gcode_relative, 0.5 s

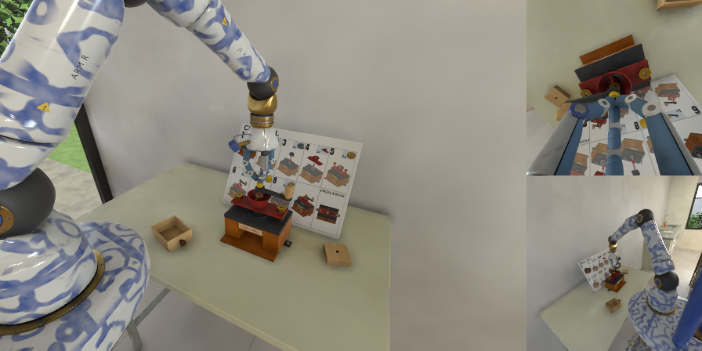R 520 -130 211, 1 0 -100, 72 70 1, 2, tips 0 -7 147, 10 6 146, -8 5 147. Base. Camera 7 -428 530, 77 43 -47, 50 -86 3

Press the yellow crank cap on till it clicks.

G91 G1 X0.1 Y0.1 Z-5.6 A0.0 B0.0 C0.0 S0.0
M100 (thumb) 0.0 4.0 -1.9
M100 (index) -5.7 -3.4 -1.8
M100 (middle) 5.2 -2.6 -2.3
